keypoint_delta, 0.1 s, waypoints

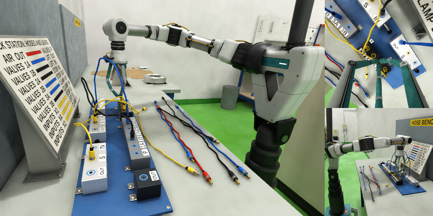R -188 246 813, 1 100 0, -62 0 78, 4, tips 0 -8 200, 8 4 200, -7 4 200. Base. Camera 354, 2 35 94, 100 -6 0

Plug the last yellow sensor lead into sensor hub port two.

R498526502495500499501501492t500500500i500500500m500500500 B500500500
